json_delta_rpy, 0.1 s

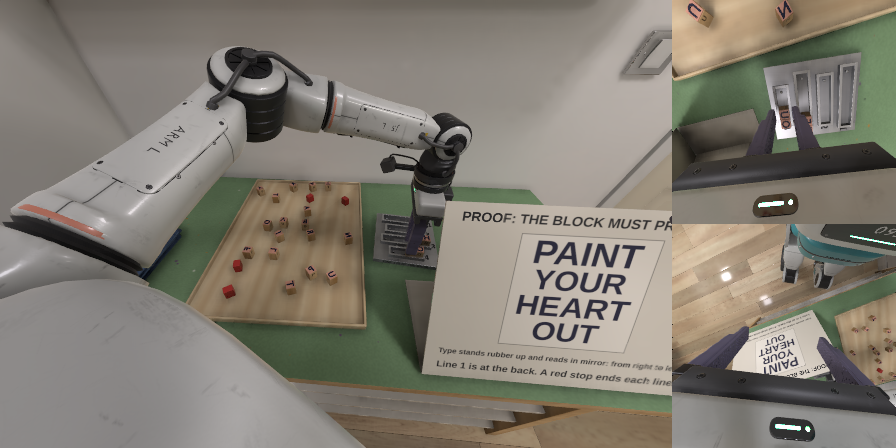R 343 -146 378, 0 0 -100, 0 100 0, 128. L 552 105 57, 1 0 -100, 92 40 0, 31. Base. Head 34 43. Camera 139 46 465, 61 41 -68, 56 -83 0

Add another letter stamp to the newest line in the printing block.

{"left": {"position": {"x": -2.1, "y": 3.9, "z": 5.4}, "rotation": {"roll": 0.0, "pitch": 0.0, "yaw": -3.7}}}
